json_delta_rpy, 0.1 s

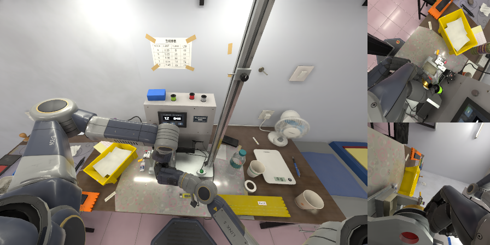R 360 119 952, 83 42 -37, -39 91 14, 0, tips 21 44 80, 18 43 122, 6 43 75, -10 40 66, -23 38 59. L 427 121 1013, 80 0 -60, 56 -38 74, 3, tips 16 -36 124, 16 -65 124, 7 -44 66, -10 -40 59, -21 -41 53. Base. Head 3 46. Camera 107 5 1504, 70 3 -71, 5 -100 0

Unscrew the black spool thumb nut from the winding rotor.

{"left": {"grip": 0.00, "middle": {"middle_x": 0.0, "middle_y": 0.0, "middle_z": -1.0}, "ring": {"ring_x": 0.1, "ring_y": -0.7, "ring_z": -1.4}, "little": {"little_x": -0.3, "little_y": -1.1, "little_z": -0.6}}}
